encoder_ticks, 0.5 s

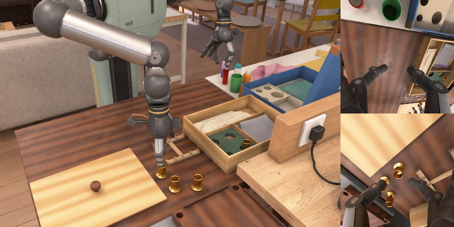R joints 105 38 -118 88 -69 6 6, 611 -275 884, 12 -4 -99, -68 72 -11, 45, tips 0 -32 145, 23 102 129, 0 31 147, -23 103 129. L joints 128 60 -118 142 -71 7 -15, 396 229 979, 17 -11 -98, 98 -9 18, 40, tips 0 30 145, 23 -102 129, 0 -28 147, -23 -103 129. Torso joints 698. Base. Camera 1165 -716 1505, -63 54 -55, 65 76 0
3242,2481,704,3053,1266,2112,2118,45,0,-32,145,23,102,129,0,31,147,-23,103,129,3509,2732,708,3668,1237,2132,1880,40,0,30,145,23,-102,129,0,-28,147,-23,-103,129,698,0,0,2048

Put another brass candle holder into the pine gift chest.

3215,2477,702,3029,1283,2118,2103,45,0,-32,145,23,103,129,0,31,147,-23,103,129,3509,2732,708,3668,1237,2132,1880,40,0,30,145,23,-102,130,0,-28,146,-23,-104,129,698,0,0,2048
